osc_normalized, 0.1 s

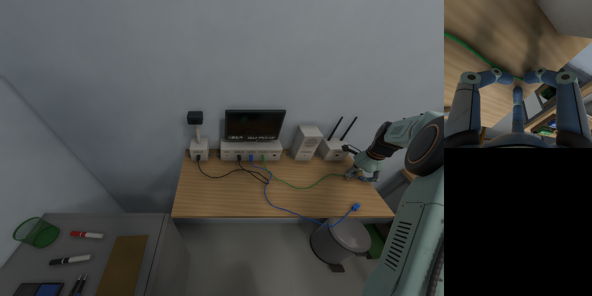R 487 -373 3, 8 -10 -99, 17 -98 12, 21, tips 0 -17 131, 16 9 133, -17 9 133. Base. Head 0 44. Camera 55 210 591, 72 0 -70, 0 -100 0

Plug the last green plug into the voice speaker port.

[-0.037, 0.050, 0.000, 0.000, 0.000, 0.000, 0.67, 0.000, 0.000, 0.000, 0.000, 0.000, 0.000, 0.000, 0.000, 0.000, 0.000, 0.000, 0.000, 0.000, 0.000]
